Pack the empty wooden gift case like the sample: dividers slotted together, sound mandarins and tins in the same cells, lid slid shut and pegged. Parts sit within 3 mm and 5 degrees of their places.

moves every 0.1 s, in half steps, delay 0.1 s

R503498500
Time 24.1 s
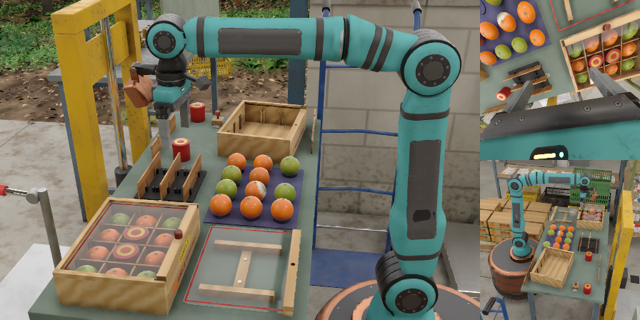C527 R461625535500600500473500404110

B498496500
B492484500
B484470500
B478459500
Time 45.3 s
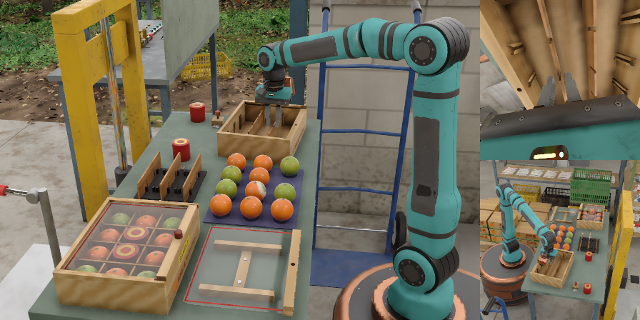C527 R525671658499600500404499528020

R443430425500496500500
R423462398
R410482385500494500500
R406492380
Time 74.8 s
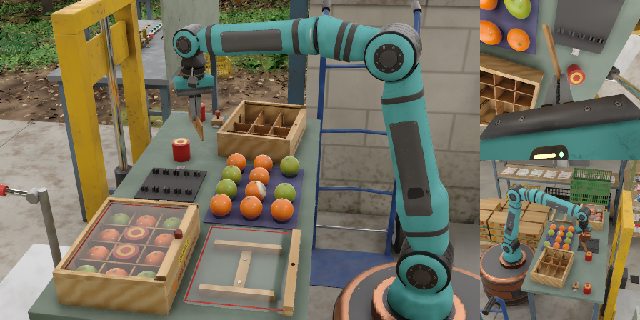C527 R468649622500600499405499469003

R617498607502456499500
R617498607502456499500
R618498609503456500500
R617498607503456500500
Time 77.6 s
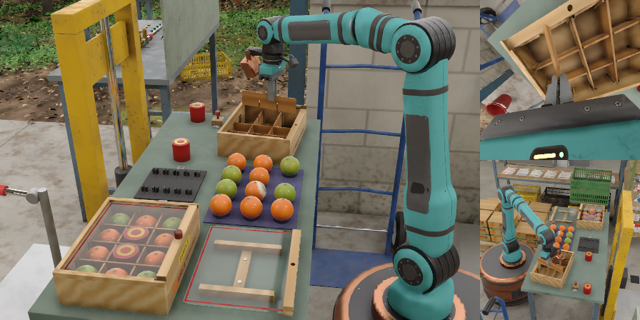C527 R526657675500600500452500412003

R499536498500488500500
R500528500500476500500
R503520500500470500500
R503516500500470500500
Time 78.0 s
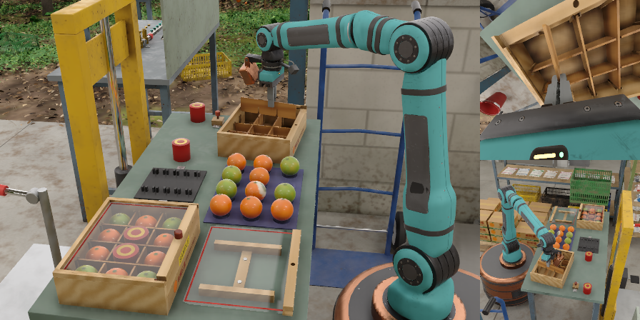C527 R525662675500600500458500409003

R503518500501478502500
R502520499
R502530499
R502540499500500500500
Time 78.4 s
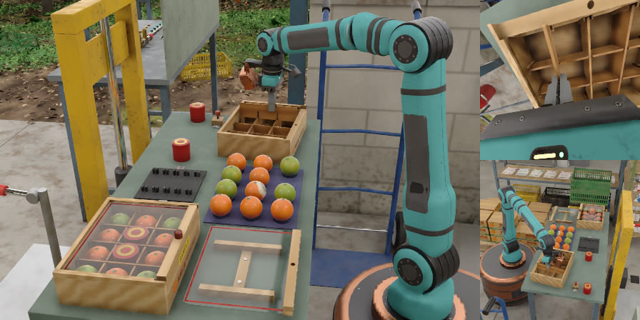C527 R526667676500600500472500404003

R500550497
R500550497
R500540497
R502528496
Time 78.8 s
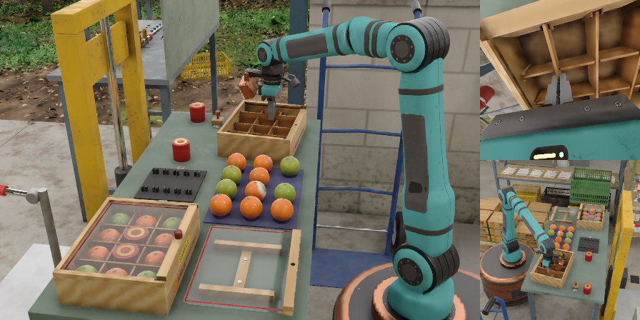C527 R526676676500600500472500404003

hold
R502504496
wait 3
R502498499
hold
hold
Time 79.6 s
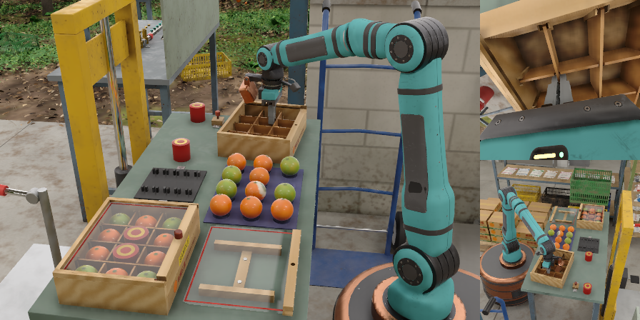C527 R526678676500600500472500404003

hold
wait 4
R500498497500500500517
hold
hold
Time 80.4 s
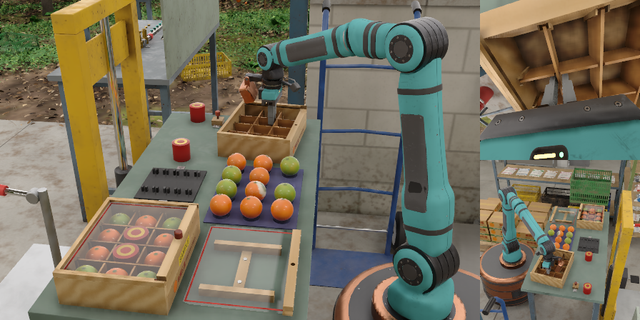C527 R526678676500600500472500404020

R502498496
R502492496
R502472496
R502444496
R503416488500498500500
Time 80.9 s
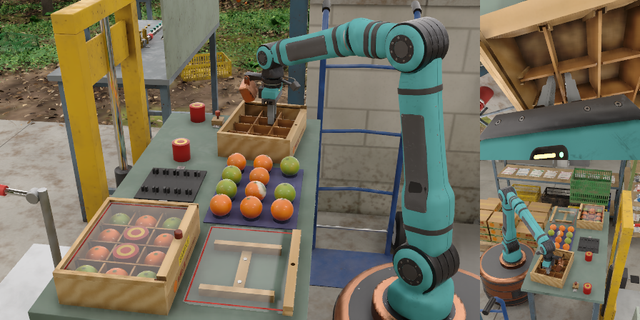C527 R526677676500600500472500404020

R504404469500494500500
R508420431500488500500
R511446396500480500500
R516470369500476500500
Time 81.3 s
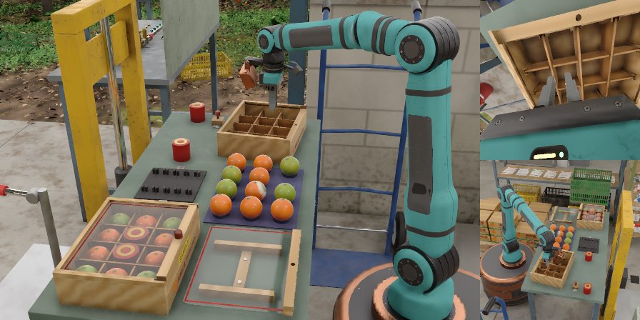C527 R526661668500600500477500403020

R519484360500472500500
R519492357500472500500
R518496355500472500540
R518498355498472501540
